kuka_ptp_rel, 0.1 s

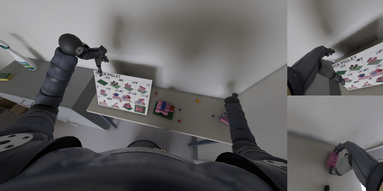R joints 14 35 0 59 -2 -90 109, 396 -610 783, 0 0 -100, -54 -84 0, 59, tips 15 9 124, 24 84 125, 6 84 125, -10 40 64, -21 39 58. L joints 35 42 -17 117 40 -98 31, 535 282 1110, 0 0 -100, -100 0 0, 96, tips 15 12 123, 21 -106 124, 4 -106 125, -13 -107 122, -28 -104 102. Torso joints 812. Base. Camera 118 6 1508, 52 5 -85, 9 -100 0

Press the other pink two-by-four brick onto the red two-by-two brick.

R: PTP_REL {A1 -0.74, A2 0.40, A3 0.45, A4 2.28, A5 0.30, A6 -1.52, A7 -0.45}
R: GRIP(43.8)
R: SET_index({index_x 0.3, index_y -1.2, index_z -0.3})
R: SET_middle({middle_x 0.0, middle_y -1.6, middle_z -0.4})
R: SET_ring({ring_x 0.0, ring_y 0.0, ring_z -1.8})
R: SET_little({little_x 0.3, little_y 0.5, little_z -1.7})
L: PTP_REL {A1 -0.03, A2 0.02, A3 0.03, A4 0.05, A5 0.02, A6 -0.01, A7 0.01}
